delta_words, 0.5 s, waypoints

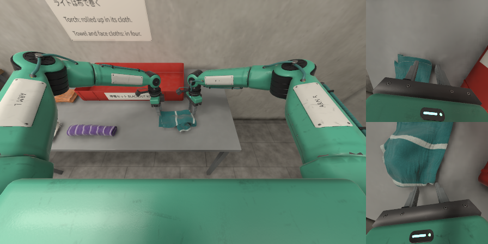R 56 591 501, -5 98 -18, -43 14 89, 44. L -148 593 497, 5 98 -17, -1 17 99, 44. Base. Head 0 55. Camera 627, 0 82 57, 100 0 0

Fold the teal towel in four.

R up 6 near 1 L up 6 tipaway 0 B500500500
